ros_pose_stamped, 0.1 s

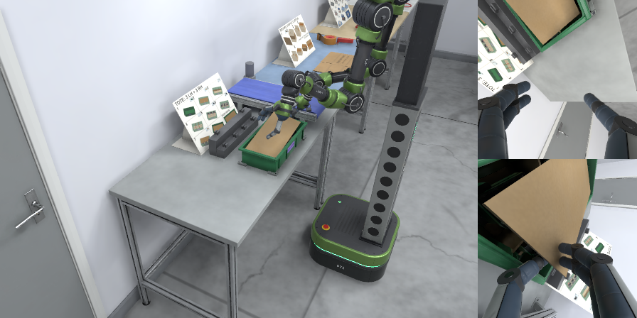R 450 188 987, 53 68 -51, 12 53 84, 8, tips 0 -16 146, 12 10 146, -12 9 145. L 366 585 1150, 58 14 -80, -68 63 -38, 82, tips 0 50 146, 12 -49 147, -12 -49 147. Base. Camera -273 1915 2032, 41 -70 -58, -87 -50 -1
right_pose: {position: {x: 0.4498, y: 0.1881, z: 0.9865}, orientation: {x: 0.187, y: 0.848, z: 0.446, w: 0.216}}
right_gripper: {position: 0.0080}
right_thumb: {thumb_x: 0.0000, thumb_y: -0.0156, thumb_z: 0.1459}
right_index: {index_x: 0.0115, index_y: 0.0101, index_z: 0.1456}
right_middle: {middle_x: -0.0115, middle_y: 0.0089, middle_z: 0.1448}
left_pose: {position: {x: 0.3664, y: 0.5846, z: 1.1501}, orientation: {x: -0.426, y: 0.847, z: -0.070, w: 0.308}}
left_gripper: {position: 0.0815}
left_thumb: {thumb_x: 0.0000, thumb_y: 0.0499, thumb_z: 0.1455}
left_index: {index_x: 0.0115, index_y: -0.0489, index_z: 0.1467}
left_middle: {middle_x: -0.0115, middle_y: -0.0486, middle_z: 0.1470}
base: {forward: 0.0000, left: 0.0000, turn_left: 0.000}

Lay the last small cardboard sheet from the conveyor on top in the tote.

right_pose: {position: {x: 0.4498, y: 0.1880, z: 0.9867}, orientation: {x: 0.186, y: 0.848, z: 0.446, w: 0.216}}
right_gripper: {position: 0.0150}
right_thumb: {thumb_x: 0.0000, thumb_y: -0.0173, thumb_z: 0.1454}
right_index: {index_x: 0.0115, index_y: 0.0153, index_z: 0.1465}
right_middle: {middle_x: -0.0115, middle_y: 0.0141, middle_z: 0.1458}
left_pose: {position: {x: 0.3666, y: 0.5846, z: 1.1501}, orientation: {x: -0.426, y: 0.847, z: -0.070, w: 0.309}}
left_gripper: {position: 0.0813}
left_thumb: {thumb_x: 0.0000, thumb_y: 0.0496, thumb_z: 0.1455}
left_index: {index_x: 0.0115, index_y: -0.0496, index_z: 0.1470}
left_middle: {middle_x: -0.0115, middle_y: -0.0482, middle_z: 0.1470}
base: {forward: 0.0000, left: 0.0001, turn_left: 0.000}
